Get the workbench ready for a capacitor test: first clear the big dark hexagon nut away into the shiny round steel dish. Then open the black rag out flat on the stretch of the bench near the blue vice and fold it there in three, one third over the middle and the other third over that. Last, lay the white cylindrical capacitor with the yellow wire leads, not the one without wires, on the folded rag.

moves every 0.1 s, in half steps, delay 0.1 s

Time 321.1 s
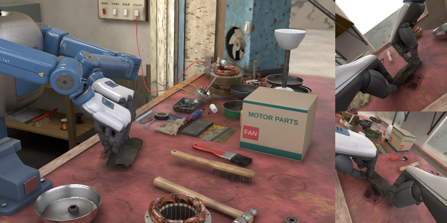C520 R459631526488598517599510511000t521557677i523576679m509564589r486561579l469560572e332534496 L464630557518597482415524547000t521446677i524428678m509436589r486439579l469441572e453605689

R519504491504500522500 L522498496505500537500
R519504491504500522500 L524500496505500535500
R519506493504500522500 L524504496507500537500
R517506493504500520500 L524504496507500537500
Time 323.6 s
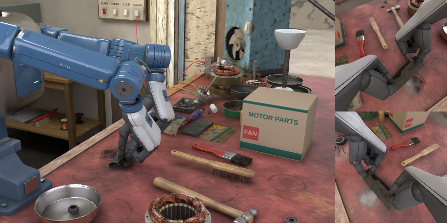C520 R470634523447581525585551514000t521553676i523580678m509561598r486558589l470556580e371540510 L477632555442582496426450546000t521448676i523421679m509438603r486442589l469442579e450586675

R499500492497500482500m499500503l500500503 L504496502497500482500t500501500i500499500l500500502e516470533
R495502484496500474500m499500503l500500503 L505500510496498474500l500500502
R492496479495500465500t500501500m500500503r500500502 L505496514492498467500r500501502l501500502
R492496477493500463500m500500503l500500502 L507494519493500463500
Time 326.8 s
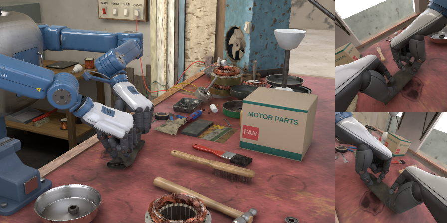C520 R465636528505597523600494506003t521549676i522585678m509562606r486558593l469555585e330542493 L470634549493597478417507556003t521451676i523415678m509438605r486443593l469445584e457581691

R514500495 L515500493t501491497i501509497m500501495r500500496l501499497
R510502495 L510502495t501486496i502514496l501499496
R504502496 L504500498t501489497m500500495r500500496
Li501505498m500500495r500500496l501499497
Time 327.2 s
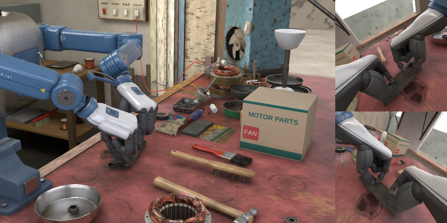C520 R468636527504597523600494506003t521549676i522585678m509562606r486558593l469555585e333542493 L474634548493597478417507556000t522443674i524424675m509438601r486443590l470444581e457581691

Lt499509503i498491503m500500503r500500503l500501504
Lm500500503r499499505l500502504
hold
Lm499500503r500500502l500500502
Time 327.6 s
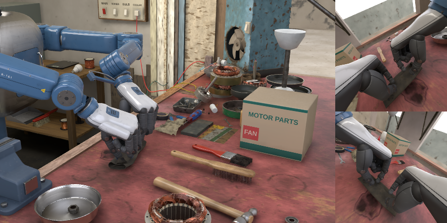C520 R468636527505597523600494506003t521549676i522585678m509562606r486558593l469555585e333542493 L474634548493597478417507556000t521448676i523418678m509438601r486443592l470445583e457581691

Li500499500m499500503
Lm500500503
R503500492 L504500502
R507500484 L511500509m500500501
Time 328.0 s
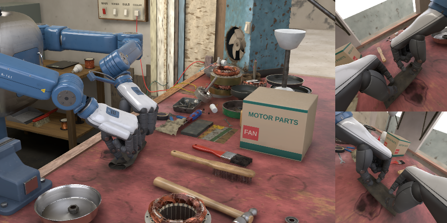C520 R468636527505597523600494506003t521549676i522585678m509562606r486558593l469555585e333542493 L474634548493597478417507556003t521451677i522416678m509438605r486443594l470445585e457581691

R507500481500502498500 L515500513
R506502478498504496500 L513502513500498498500
R502502478496506494500 L509500515498496494500
R500500476497508492500 L507500519499494492500
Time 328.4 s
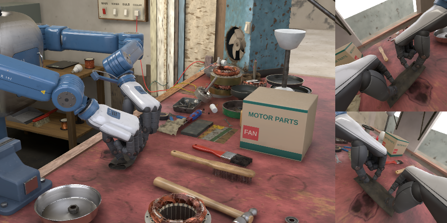C520 R469636524506597522600493505003t521549676i522585678m509562606r486558593l469555585e333543493 L477634551494597478417507555003t521451677i522416678m509438605r486443594l470445585e457582693

R500500476497508492500e496476506 L506500521501494492500
R500500476494508494500e497474508 L505500518501494492500
R500502478494506494500e499476508 L507500519501494492500
R498504480496506494500 L507504519501494492500
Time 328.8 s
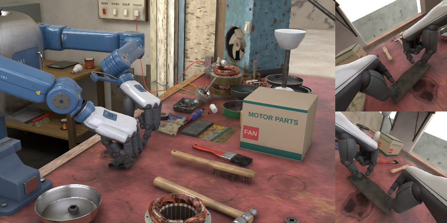C520 R470636519513597519599487500003t521549676i522585678m509562606r486558593l469555585e332540493 L479634555501597477415513552003t521451677i522416678m509438605r486443594l470445585e458581697

R497506484 L505504514
R499508488 L501508508
L502508502502500500500
hold
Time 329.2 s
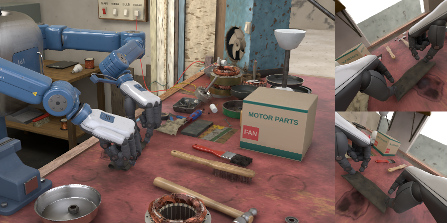C520 R470637516516597517599485497003t521549676i522585678m509562606r486558593l469555585e331539494 L480635558505597477414516549003t521451677i522416678m509438605r486443594l470445585e459581700

R498492498 L498492498e502484502
R498482496e498488504 L498478500e502480504
R497470492e492488501 L500468504
R495464488e486494497 L503462510
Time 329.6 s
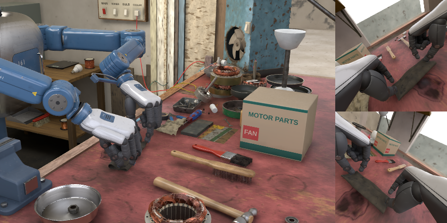C520 R470636516516597517599485497003t521549676i522585678m509562606r486558593l469555585e330539494 L480633559505597478414515549003t521451677i522416678m509438605r486443594l470445585e459579700

R492464479 L505464518
R492460475 L504460522
R494462477 L504464520
R493474481 L503472514
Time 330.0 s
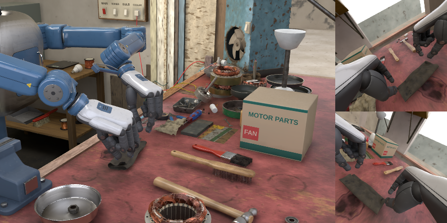C520 R469627512516597517599484497003t521549676i522585678m509562606r486558593l469555585e326539492 L481625562505597477414516549003t521451677i522416678m509438605r486443594l470445585e460575703

R497486488 L502486506
L500496502
hold
hold
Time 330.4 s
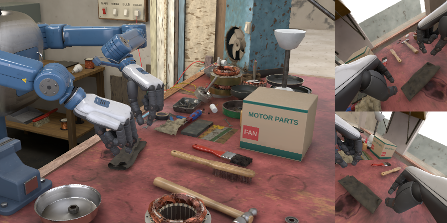C520 R468624510516597517599485497003t521549676i522585678m509562606r486558593l469555585e324540492 L482621565505597478414516549003t521451677i522416678m509438605r486443594l470445585e460574705

R496498494500498500500 L509494511502504498500t500501500i499499500
R495496488 L522486528506510496500t500505500i499495500
R494492479500496500500 L538474549508518497500t500508500i499492500e506476555
R492488475498494502500 L549468564510526495500t500511500i499490500e505468569
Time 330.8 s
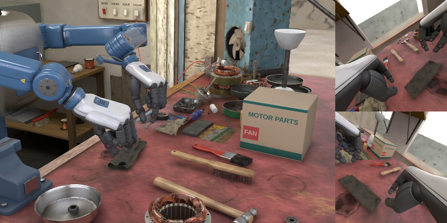C520 R468623508515597517599485498003t521549676i522585678m509562606r486558593l469555585e323541491 L485619569505598480417515554007t521454677i522413678m509438606r486443594l470445585e460573708

R490486473498494502500 L561464575512528495500t500511500i499489500
R490486471500494502500 L562464579514530495500t500511500i499488500
R488484469500492502500 L564468579515530493500t500511500i500488500
R488486469500492502500 L564478579515530493500t500511500i500488500
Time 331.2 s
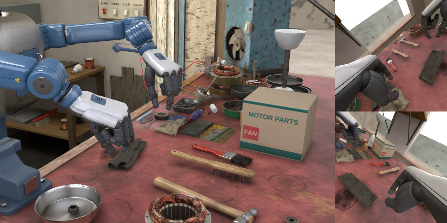C520 R466620503513598517599486503003t521549676i522585678m509562606r486558593l469555585e321545490 L498612585507599488431513571027t521467677i521400678m509438606r486443594l470445585e461567722

R488486469500494500500 L566486579515530493500e497494560
R490486469500494500500 L570490582515530493500e496494556
R488486469498492502500 L570496580515530493500e497502546
R488488471498492502500 L568502577514530495500e497512538
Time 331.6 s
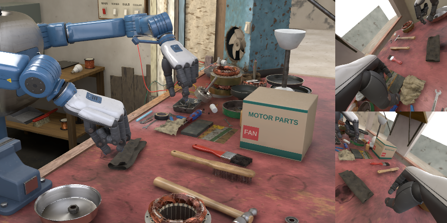C520 R464617497512598517599486508003t521549676i522585678m509562606r486558593l469555585e319548489 L512609603511599497449508586041t521476677i521390678m509438606r486443594l470445585e461565734

R490486471500494502500 L568502577515530493500e498512532
R490486469500494502500 L568506579515530493500e498510526
R488486469500494502500 L568506579515528493500e498508520
R488486469498492502500 L568504577515528493500e499506512
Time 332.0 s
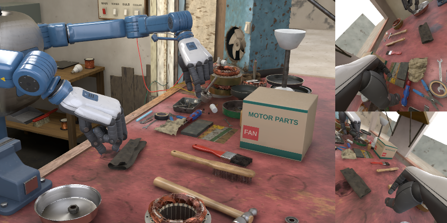C520 R462613491510598516598488514003t521549676i522585678m509562606r486558593l469555585e319549489 L527610620515599504470501595041t521476677i521390678m509438606r486443594l470445585e460568740

R488484469498492502500 L565510573513526493500
R488486471498494502500 L559520567510522495500
R490486473500494502500 L552528558508514497500
R492488475500494502500 L542534549
